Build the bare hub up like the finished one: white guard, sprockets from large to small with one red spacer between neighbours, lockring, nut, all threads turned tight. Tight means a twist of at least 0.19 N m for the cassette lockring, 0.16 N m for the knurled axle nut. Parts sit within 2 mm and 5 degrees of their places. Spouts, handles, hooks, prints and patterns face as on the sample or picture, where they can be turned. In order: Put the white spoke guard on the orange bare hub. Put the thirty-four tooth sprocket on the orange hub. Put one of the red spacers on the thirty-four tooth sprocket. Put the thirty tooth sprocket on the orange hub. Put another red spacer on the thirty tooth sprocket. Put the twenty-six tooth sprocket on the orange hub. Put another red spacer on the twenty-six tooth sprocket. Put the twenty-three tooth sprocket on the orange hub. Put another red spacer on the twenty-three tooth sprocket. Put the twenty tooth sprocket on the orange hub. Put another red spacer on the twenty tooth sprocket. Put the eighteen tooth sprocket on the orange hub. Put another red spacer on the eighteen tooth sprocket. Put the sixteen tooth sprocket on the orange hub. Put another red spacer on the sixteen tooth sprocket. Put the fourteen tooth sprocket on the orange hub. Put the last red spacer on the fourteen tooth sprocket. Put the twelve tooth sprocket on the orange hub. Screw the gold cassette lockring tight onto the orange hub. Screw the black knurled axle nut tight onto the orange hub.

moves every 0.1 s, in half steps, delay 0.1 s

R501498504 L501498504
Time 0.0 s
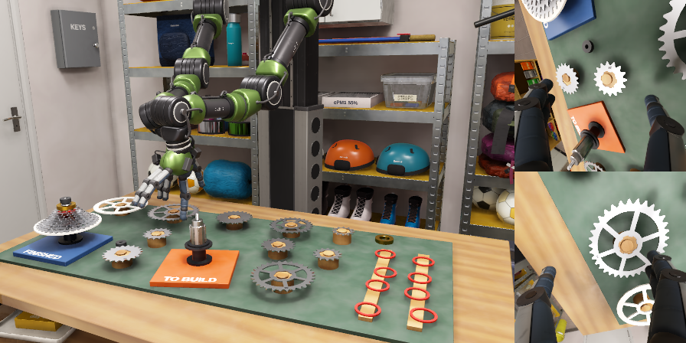C515 R444600562500600500437500423126t500425646i512574647m488574647e446521632 L440597511470588463556548568126t500575645i512426647m488426647e502534587

R498494498494500501500 L499484504498500502500
R496486487486500501500 L501460504493502505500
R496480479477500504500 L501430504485508505500
R497474481471500505500 L505406505479516504500
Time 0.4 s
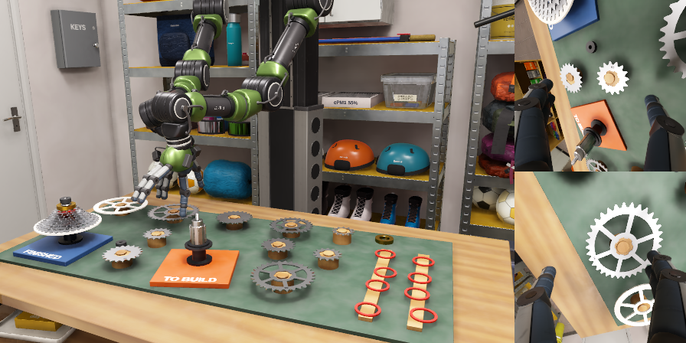C515 R443598560499600493437494423126t500425646i512574647m488574647e446525635 L440592511467586460556551565126t500575645i512426647m488426647e504537589

R498472487468500506500 L505396505472528499500
R500472498467500504500 L507400505465538492500
R499474508469500504500 L506416503467546482500
R496476520469498504500 L506436501470550474500
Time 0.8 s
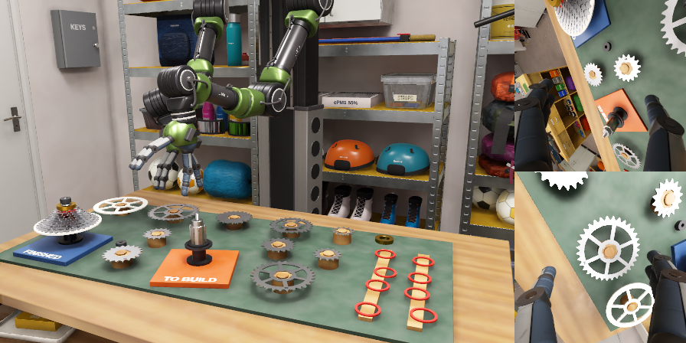C515 R443593558496597474437478425126t500425646i512574647m488574647e447536645 L441574511461579452569559542126t500575645i512426647m488426647e506541594

R488476530469496504500 L504454501478552467500
R481478539466492506500 L506468501483552462500
R469478549464486508500 L504474501489552459500
R458478561462482509500 L504482501493552458500t500499500i500501500m500501500
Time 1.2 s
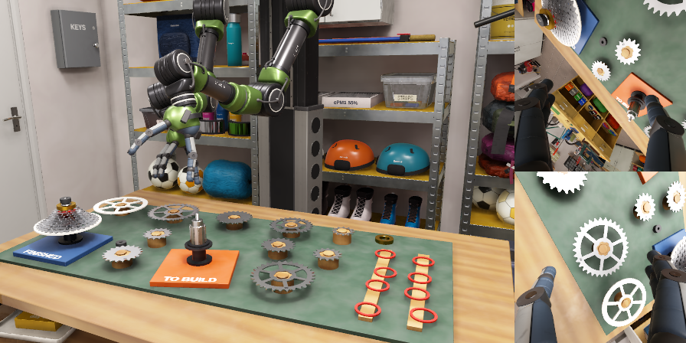C515 R440589563495589455442461429126t500425646i512574647m488574647e448546660 L442568511463582456589545510126t500575645i512426647m488426647e503540595

R451480578461476513500 L504486501497552459500t500491500i500509500m500509500
R448482594462472517500 L506492501499554459500t500493502i500503501m500503501
R451488611466468520500 L506494501503554460500t500484504i500512503m500512503
R455494622471466523500 L506496499503556462500t500497499i500504499m500504499
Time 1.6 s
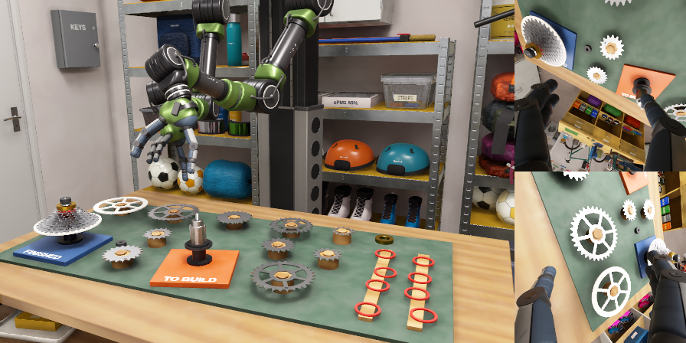C515 R431586578497576435457440432126t500425646i512574647m488574647e449556682 L443566511472590466595522479118t500567647i512432648m488432648e500537593

R466502628478466522500 L506496499505556464500t500500498i500502499m500502499
R478510630484466521500 L504498499506558467500t500503497i500500498m500500498
R490518630492468521500 L504496499510558469500t500496500i500503500m500503500
R501524628497470518500 L506498499509558471500t500481502i500514502m500514502
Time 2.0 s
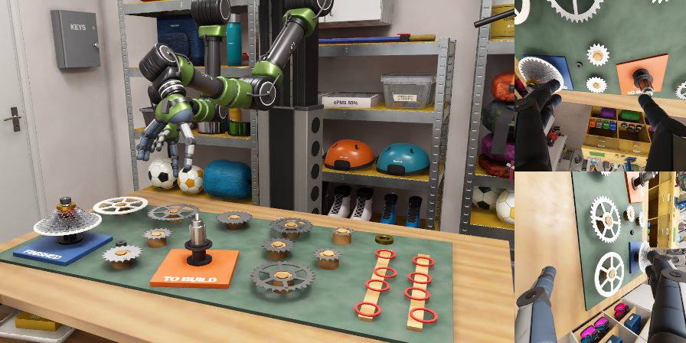C515 R426587600502568426480428433126t500425646i512574647m488574647e456559705 L444566510482596478585504447111t500565646i512436647m488436647e498534591

R511530626501472514500 L507498497511560474500t500495501i500503501m500503501
R520534624506474513500 L507498497513560474500t500504499i500498499m500498499
R528538623508474510500 L507498497515560476500
R533540620511476506500 L506498499516558479500
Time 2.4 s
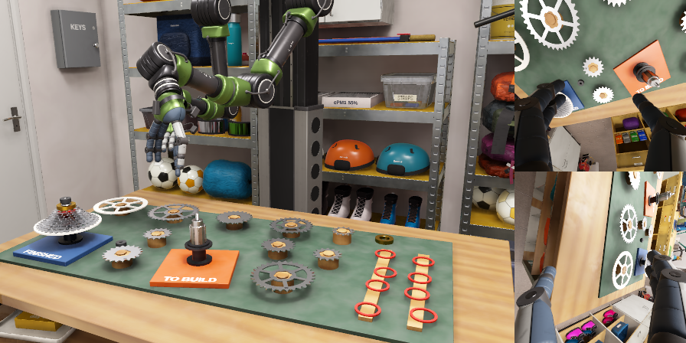C515 R429593622509570429498429430126t500425646i512574647m488574647e466557723 L445566510492599491561498420105t500561646i512439647m488439647e497533590

R540542617512478502500 L506502499513550484500
R544542614514480501500 L504506501510538490500
R550542613516480499500 L504510501507522493500
R555544612517480495500
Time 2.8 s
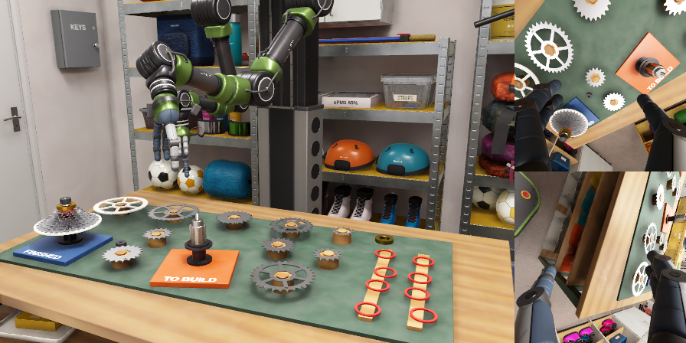C515 R436601643517575436508434425126t500425646i512574647m488574647e477552736 L446567510500600500538500408109t500564646i512438647m488438647e497532588

R559544608518482493500
R562542605518484491500
R566542604518486489500
R569542602519486487500
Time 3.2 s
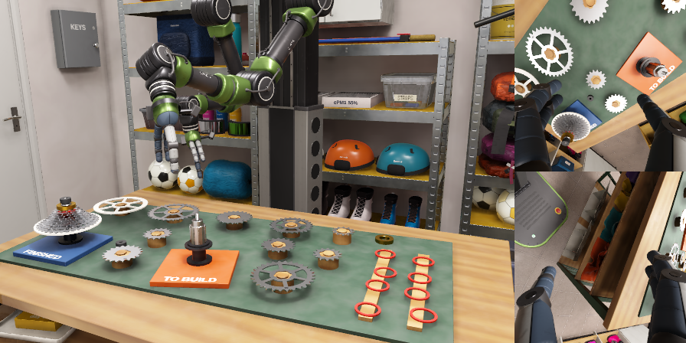C515 R447608662527580447513442419126t500425646i512574647m488574647e487545745 L446568510500600500537500407109t500564646i512438647m488438647e497531588

R573542601519488485500
R573540599519490483500
R576540597520492481500 L502498502500502500500
R574540593520492481500
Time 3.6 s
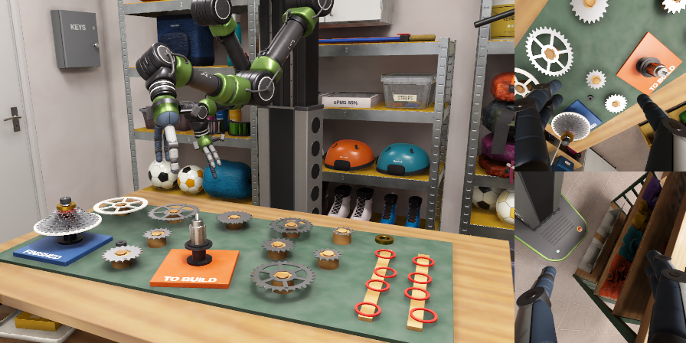C515 R460616680538582458513450414126t500425646i512574647m488574647e495538751 L446568510500600500537500407109t500564646i512438647m488438647e497531588

R565534579519494485500
R550526558514496488500
R530516536510500492500
hold
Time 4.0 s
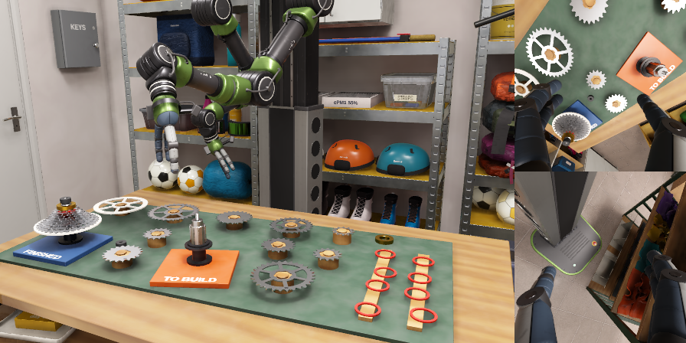C515 R469621691546582467512458410126t500425646i512574647m488574647e498535754 L446568510500600500537500407109t500564646i512438647m488438647e497531588

hold
hold
hold
hold
hold
